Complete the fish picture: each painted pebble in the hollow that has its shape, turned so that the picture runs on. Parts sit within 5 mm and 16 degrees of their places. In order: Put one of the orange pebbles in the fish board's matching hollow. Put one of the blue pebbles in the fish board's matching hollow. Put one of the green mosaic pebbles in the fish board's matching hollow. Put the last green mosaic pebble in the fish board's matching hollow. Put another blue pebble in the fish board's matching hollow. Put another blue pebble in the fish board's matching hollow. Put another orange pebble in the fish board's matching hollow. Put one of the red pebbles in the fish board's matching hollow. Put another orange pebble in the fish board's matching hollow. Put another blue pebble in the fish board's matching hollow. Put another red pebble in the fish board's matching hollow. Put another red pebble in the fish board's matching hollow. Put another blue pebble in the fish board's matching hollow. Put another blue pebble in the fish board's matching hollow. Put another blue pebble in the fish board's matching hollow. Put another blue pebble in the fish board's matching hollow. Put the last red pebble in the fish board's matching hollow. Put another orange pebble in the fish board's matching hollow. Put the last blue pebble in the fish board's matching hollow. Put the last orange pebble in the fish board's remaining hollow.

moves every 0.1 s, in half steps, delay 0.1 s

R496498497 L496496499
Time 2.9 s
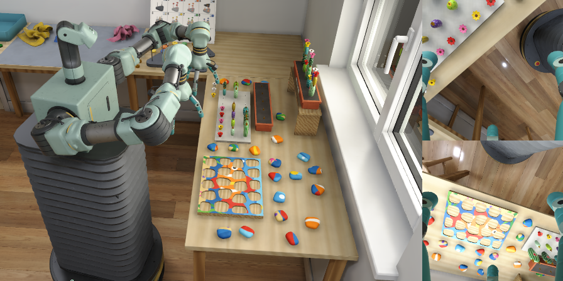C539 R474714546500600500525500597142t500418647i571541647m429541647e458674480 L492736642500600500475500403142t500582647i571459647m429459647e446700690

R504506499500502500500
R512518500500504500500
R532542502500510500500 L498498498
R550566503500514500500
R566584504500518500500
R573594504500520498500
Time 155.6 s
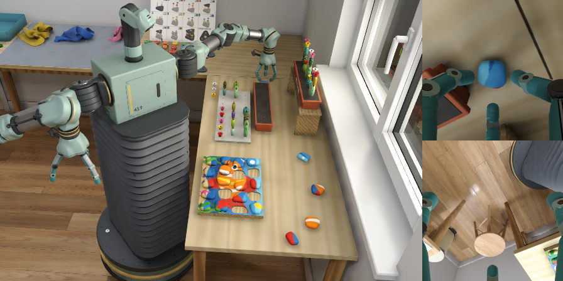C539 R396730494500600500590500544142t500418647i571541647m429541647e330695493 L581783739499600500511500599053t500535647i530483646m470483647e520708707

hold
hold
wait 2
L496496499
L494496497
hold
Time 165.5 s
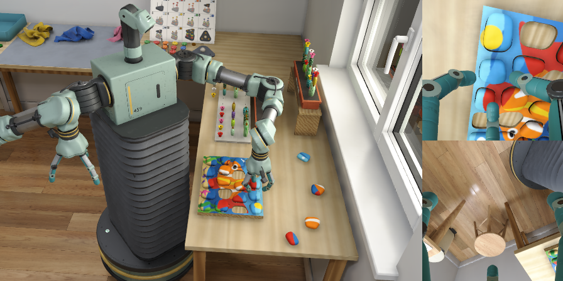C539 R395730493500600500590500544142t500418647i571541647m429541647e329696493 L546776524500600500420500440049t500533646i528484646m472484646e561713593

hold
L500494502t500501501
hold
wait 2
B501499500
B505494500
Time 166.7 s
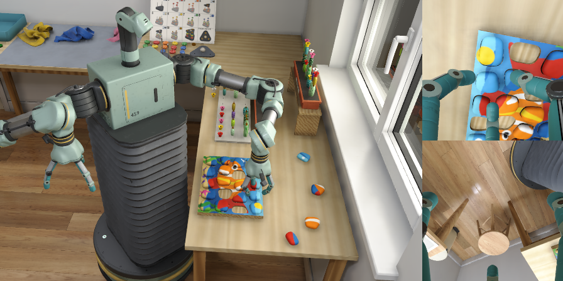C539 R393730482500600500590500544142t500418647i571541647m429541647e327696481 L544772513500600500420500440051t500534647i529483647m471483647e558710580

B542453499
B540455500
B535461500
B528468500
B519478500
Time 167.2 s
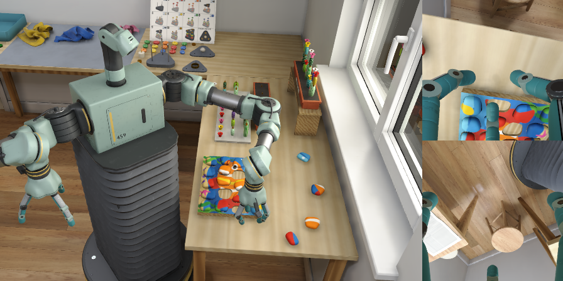C539 R385731450500600500590500544142t500418647i571541647m429541647e320695451 L536772480500600501420501441051t500534647i529483647m471483647e552710550

B510489500
hold
hold
hold
hold
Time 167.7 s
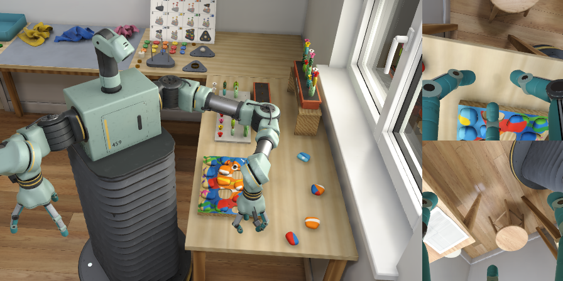C539 R384730443500600500590500544142t500418647i571541647m429541647e318695443 L535772474500600500420500441051t500534647i529483647m471484647e550710543

hold
hold
hold
hold
hold
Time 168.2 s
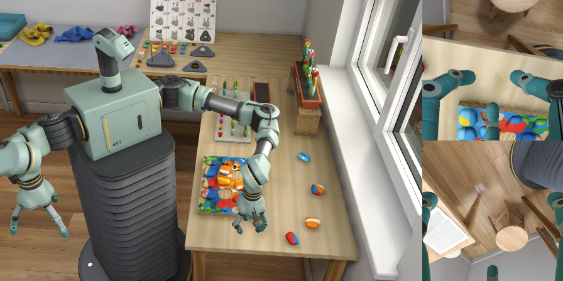C539 R384731442500600500590500544142t500418647i571541647m429541647e318696443 L535772473500600500420500441051t500534647i529483647m471484647e550710542

hold
hold
L516498503500486500500
L536500503500468500500
L572508506500438500500
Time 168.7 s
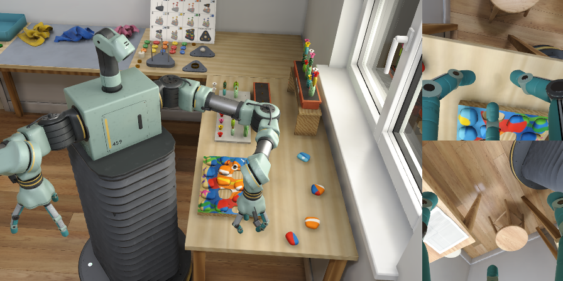C539 R384730443500600500590500544142t500418647i571541647m429541647e318696443 L535772473500600500420500440051t500534647i529483647m471484647e550710542

L600518507500414500500
L621528509500396500500
L627532508498390500500
L627534506498388500500
L621536507498394498500
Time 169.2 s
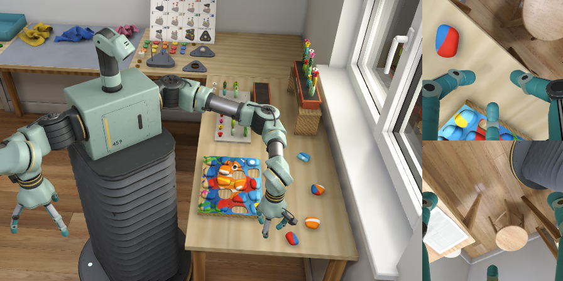C539 R384730443500600500590500544142t500418647i571541647m429541647e318696443 L555776474499600500469500405051t500534647i529483647m471484647e551714544

L599532506500412498500
L572526506500436498500
L540514504500464498500
L518506503
hold
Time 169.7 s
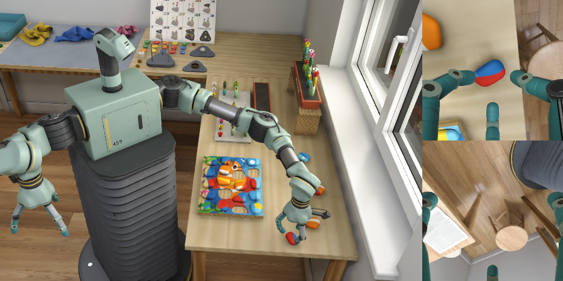C539 R384730443500600500590500544142t500418647i571541647m429541647e318696443 L575783475500600500528501404051t500534647i529483647m471484647e548718540

hold
L498498502498500500500
hold
hold
hold
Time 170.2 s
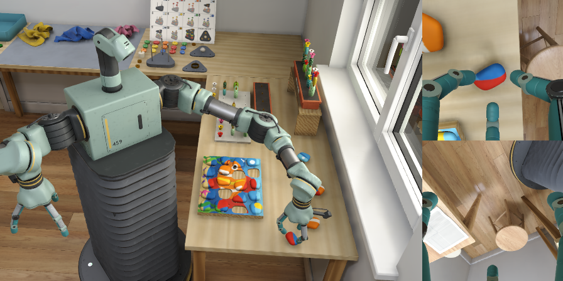C539 R384730443500600500590500544142t500418647i571541647m429541647e318696443 L576783475500600500530500404051t500534647i529483647m471484647e548718540

hold
L500506502500496500500
L500516502500492500500
L500530502500492500500
L500536502500494500500
L500536502
L498530502
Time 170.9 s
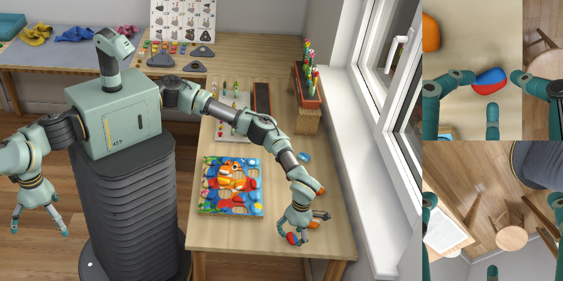C539 R384730443500600500590500544142t500418647i571541647m429541647e318696443 L576788475500600500533500406051t500534647i529483647m471484647e547721539

L498518502
hold
hold
hold
Lt500495500i496503500m504502500
Lt500490500i493504500m507504500
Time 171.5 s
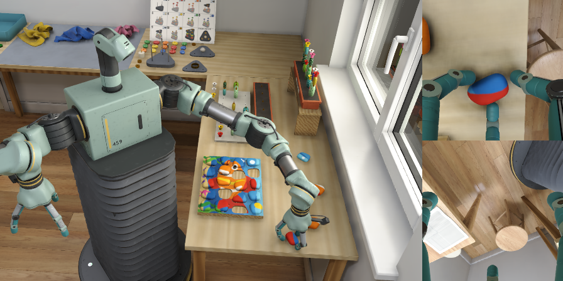C539 R384730443500600500590500544142t500418647i571541647m429541647e318696443 L576792475500600500534500406051t500534647i529483647m471484647e547723539

Lt500495498i495503498m506503498
Lt500497500i497502500m503502500
Lt500497499i497502499m503502499
Lt500492499i492504498m508504498
Lt500488496i487507495m513507495
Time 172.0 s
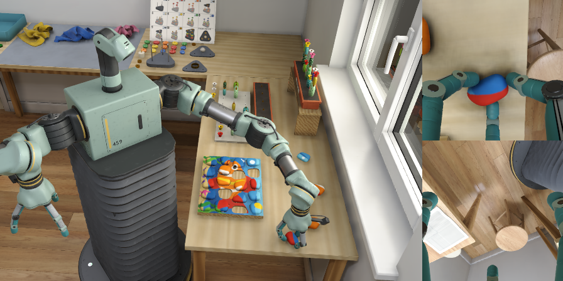C539 R384730443500600500590500544142t500418647i571541647m429541647e318696443 L576792475500600500534500406040t500528647i525486647m476486647e547723539

Lt500488496i485508494m515508494
L499494504
L499478504t500490496
L495460505500506500500
L474446519500532500500
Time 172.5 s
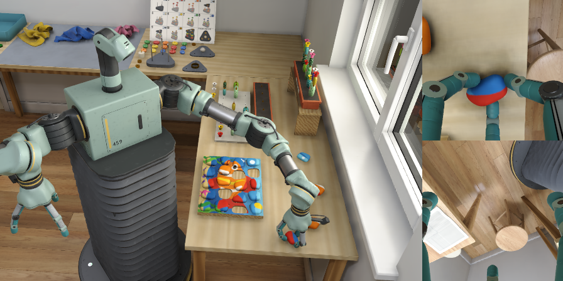C539 R384730443500600500590500544142t500418647i571541647m429541647e318696443 L576791475500600500534500406036t500525646i523487647m477487646e547723539

L448444539500564500500e528478558
L424452555500590500500
L415464563500602500500
L412476565500606502500
L412482565502608502500
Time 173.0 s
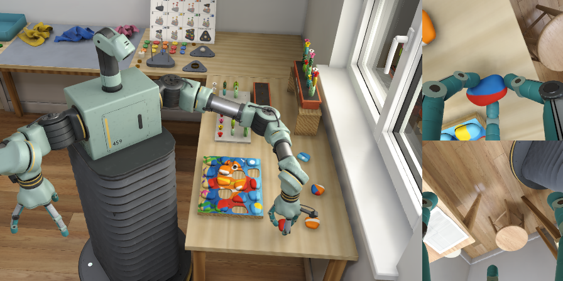C539 R384730443500600500590500544142t500418647i571541647m429541647e318695443 L565782482501600500490500400036t500524646i523487647m477487646e552718552

L410484564502610502500
L410486564502610500500
L410490564500608500500
L412492565500608502500
L412498565502606502500
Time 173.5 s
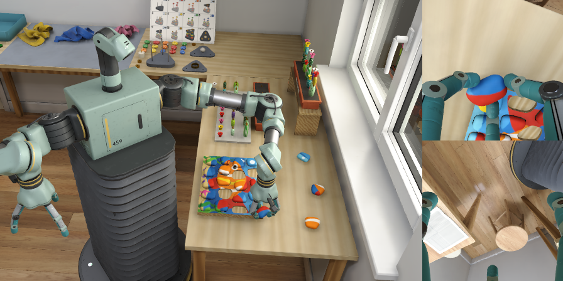C539 R384730443500600500590500544142t500418647i571541647m429541647e318695443 L547779495501600500422501438036t500524646i523487647m477487646e556713565

L417502562502602502500
L432510548502582500500
L451514535500560500500i485508494m515506494
L474512519500532500500
L488506510500514502500
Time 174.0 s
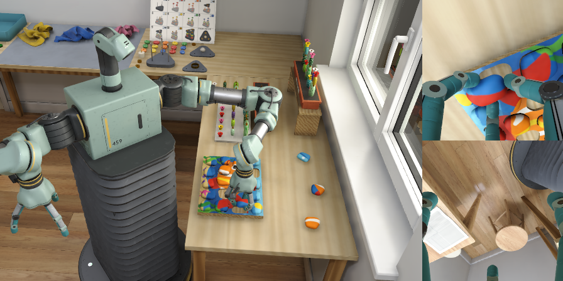C539 R384730443500600500590500544142t500418647i571541647m429541647e318695443 L531780506501600500400501500036t500524646i523487647m477487646e556711571

hold
hold
hold
L498502502500502500500
L496510501
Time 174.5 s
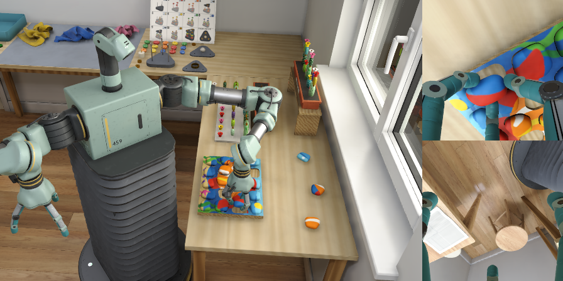C539 R384730443500600500590500544142t500418647i571541647m429541647e318695443 L529781507500600500400500506036t500524646i523487647m478487646e556712572

L496520501500504500500
L495526503
L498524502
L500520502t500491497i484507494
hold
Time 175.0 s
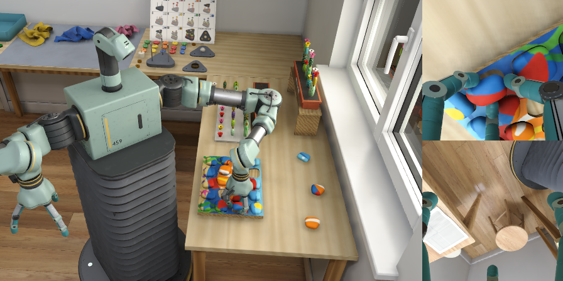C539 R384730443500600500590500544142t500418647i571541647m429541647e318695443 L529786507500600500400500508036t500524646i523487647m478487646e556714571

L500504502
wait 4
Lt500493497i488505495m511505495
Lt500498500i496502499m504502499
L500494502t500501500i501500500m499500500
L500478502t500502500i501499500m499499500
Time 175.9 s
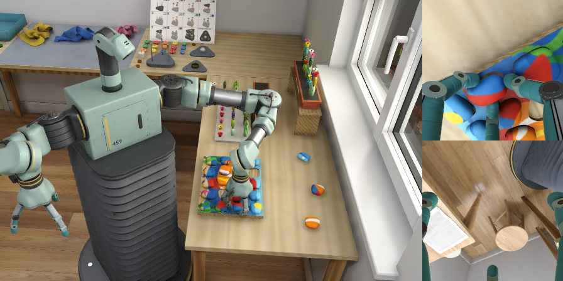C539 R384730443500600500590500544142t500418647i571541647m429541647e318695443 L529787507500600500400500508036t500524646i523486647m477486647e556715571

L506458501
L540446493500496498500
L582450485500490498500t500501500i500501500
L622464478500484498500t500501500
L643480474498480500500m500501500
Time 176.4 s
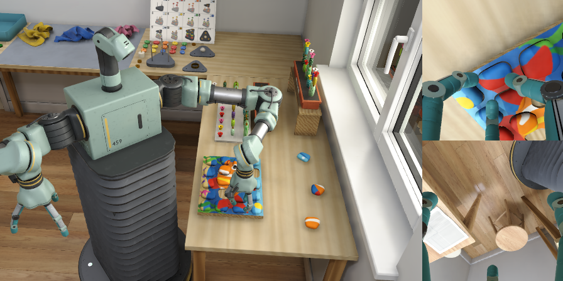C539 R384730443500600500590500544142t500418647i571541647m429541647e318695443 L534780506500600500400500506039t500527646i524485647m476486647e556710572

L653494474498480500500
L656500473498480498500
L656504471499480496500
L654506470499480496500
L646510473498480498500
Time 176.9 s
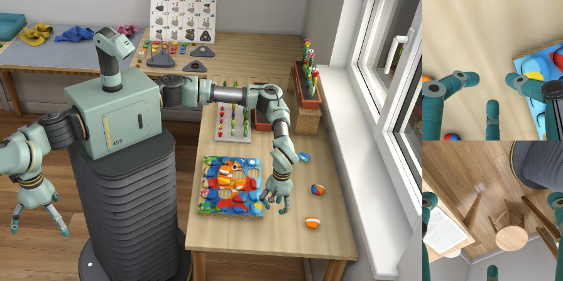C539 R384730443500600500590500544142t500418647i571541647m429541647e318695443 L566778500500600500400500492039t500527646i524486647m476486647e556708570

L637512475498482498500
L612516480498486498500
L585518483499490496500
L551516491499494496500
L523510496
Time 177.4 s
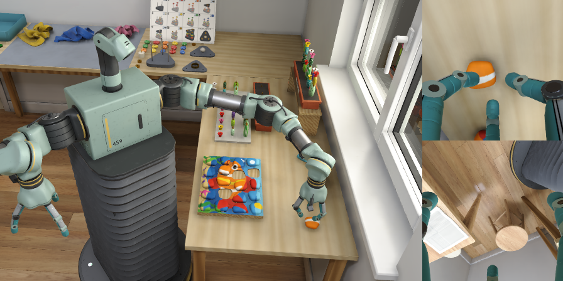C539 R384730443500600500590500544142t500418647i571541647m429541647e318695443 L592781495501600499402501481039t500527646i524486647m476486647e554711554

hold
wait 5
L498496502
hold
hold
L497506504502498502500t500506500i505497500m495497500
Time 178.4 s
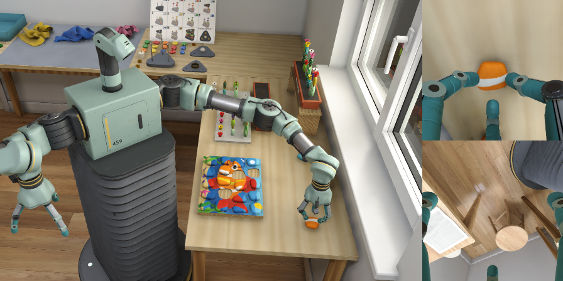C539 R384730443500600500590500544142t500418647i571541647m429541647e318695443 L596783494503600499402502479039t500527646i524486647m476486647e553712551

L497516504503496505500t500511500i508495500m491495500
L497532504i508495500
L499538504
L497540504
L497532504
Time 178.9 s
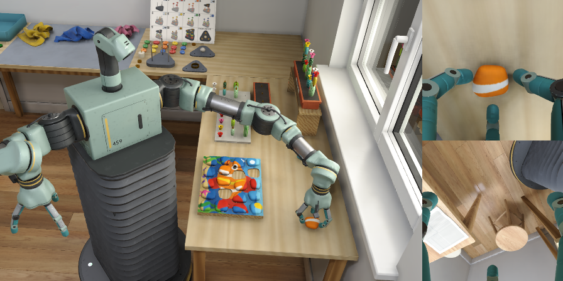C539 R384730443500600500590500544142t500418647i571541647m429541647e318695443 L596788494500600500403500477059t500538647i532481647m468482647e552715548

L498518502
hold
hold
hold
Lt500496500i496502500m504502500
Lt500488500i490506500m510505500
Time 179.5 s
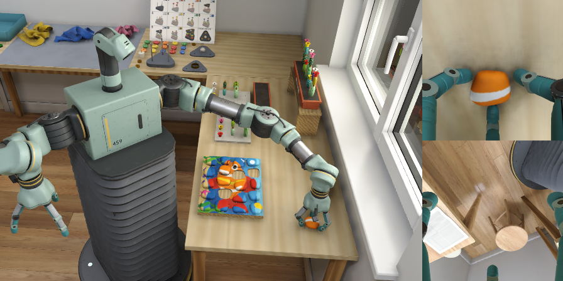C539 R384730443500600500590500544142t500418647i571541647m429541647e318695443 L596792494500600500403500477060t500538646i533481647m467481647e551717547

Lt500497499i495503499m504502499
Lt500498500i499501500m502501500
L497498504t500497499i495503498m504502499
Lt500492498i490506497m510505497
Lt500488497i484509495m515508495
Li484509494
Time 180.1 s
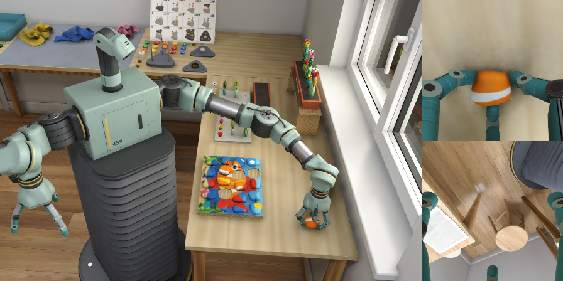C539 R384730443500600500590500544142t500418647i571541647m429541647e318695443 L596792494500600500403500477047t500531646i528484647m473484646e551717547

L498494502t500489497m514508495
L498478502
L495460505500494502500
L480448521500470500500
L460450539500442500500
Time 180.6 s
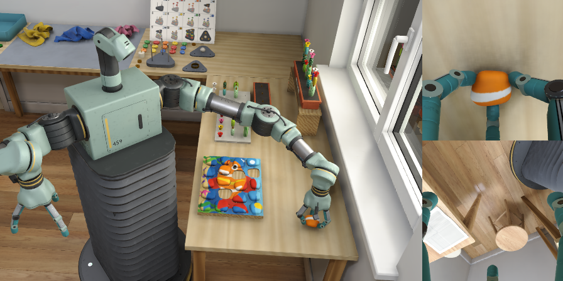C539 R384730443500600500590500544142t500418647i571541647m429541647e318695443 L596789495500600500403500475046t500531646i527484647m473485646e551716548

L444458557500416500500
L435466565500402500500e518494609
L428474568500392502500
L426480569500388502500
L426484569500386500500
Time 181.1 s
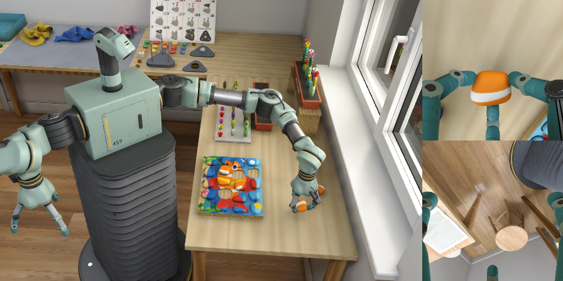C539 R384730443500600500590500544142t500418647i571541647m429541647e318695443 L584781506500600500437500423046t500531646i527484647m473485646e556712568

L425484571500384500500
L425486571500384500500
L425488571500384502500
L426490569500386502500
L426490569500386502500
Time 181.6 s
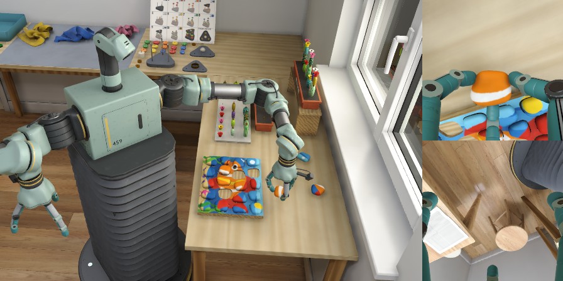C539 R384730443500600500590500544142t500418647i571541647m429541647e318695443 L568779521500600500515500401046t500531646i527484647m473485646e555713588

L426490569500386500500
L425492571500386500500i486509495m514506495
L425494571500386500500
L427494572500386502500
L428496570500386502500
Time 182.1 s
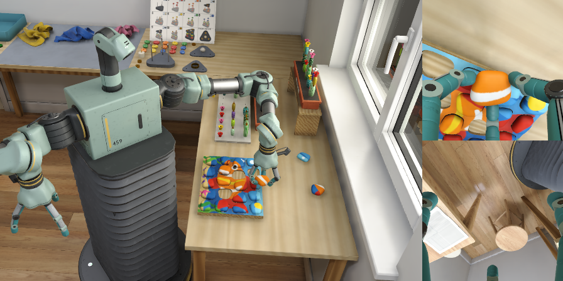C539 R384730443500600500590500544142t500418647i571541647m429541647e318695443 L553778535501600500583499444046t500531646i528484647m473484646e552713604

L428498570500384502500
L426502569500386502500
L428506568500388502500
L436512559502402502500
L451516546502424500500
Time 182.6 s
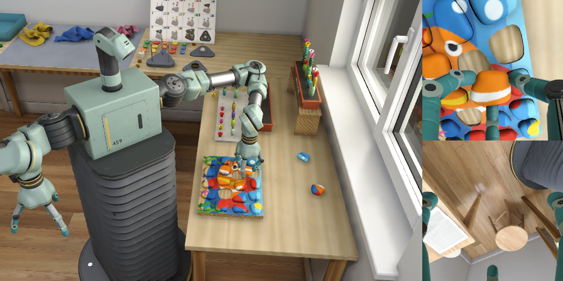C539 R384730443500600500590500544142t500418647i571541647m429541647e318695443 L538779550500600499597500523046t500531646i528484647m474484646e546709618

L468516529502452500500
hold
Li485508494m514507495
hold
hold
